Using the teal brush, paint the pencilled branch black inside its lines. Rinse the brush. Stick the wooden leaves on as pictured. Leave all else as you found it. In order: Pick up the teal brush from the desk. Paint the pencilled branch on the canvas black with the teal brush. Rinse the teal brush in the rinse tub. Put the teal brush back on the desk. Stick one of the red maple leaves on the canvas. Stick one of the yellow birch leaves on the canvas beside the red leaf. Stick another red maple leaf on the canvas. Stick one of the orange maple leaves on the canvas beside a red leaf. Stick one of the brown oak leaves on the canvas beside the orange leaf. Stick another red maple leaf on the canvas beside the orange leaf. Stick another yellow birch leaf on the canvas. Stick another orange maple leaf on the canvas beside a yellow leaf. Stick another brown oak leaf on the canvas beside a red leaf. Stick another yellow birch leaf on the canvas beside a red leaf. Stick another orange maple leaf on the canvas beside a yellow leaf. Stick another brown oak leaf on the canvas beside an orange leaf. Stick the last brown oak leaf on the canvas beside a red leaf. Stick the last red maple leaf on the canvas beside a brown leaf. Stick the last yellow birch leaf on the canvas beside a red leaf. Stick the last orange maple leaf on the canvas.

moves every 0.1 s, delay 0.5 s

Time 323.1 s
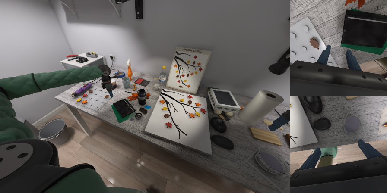C541 R639592299500600500593500464110e689543183 L429636411500600500550500413046e333566330 E521541

L453504526500486500500
L454505526501486501500
L454506526501486501500
L455506526501487500500e506503509
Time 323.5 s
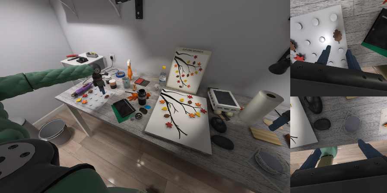C541 R639592299500600500593500464110e689543183 L405638423500600500569500427046e329564325 E521541

L456506525501487500500e508503513
L466504520500490501500
L476503514500493501500
L489500507501496501500
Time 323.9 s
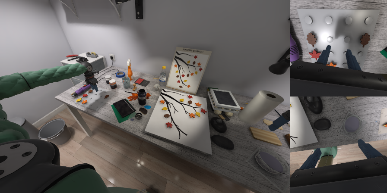C541 R639592299500600500593500464110e689543183 L384641435500600500583500444046e328564323 E521541

hold
hold
hold
hold
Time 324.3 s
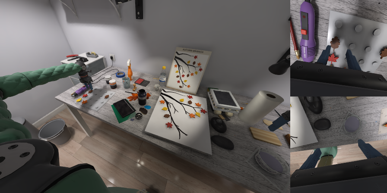C541 R639592299500600500593500464110e689543183 L368645445501600499591499458046e331565326 E521541

L500505500
L501512500
L501515499
L501515498
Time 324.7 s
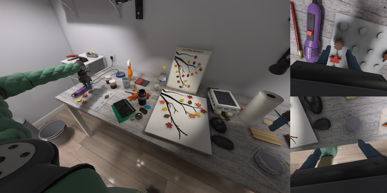C541 R639592299500600500593500464110e689543183 L365645447500600500592500461046e331566327 E521541

L501512498
L501508499
L500503499
L500500499
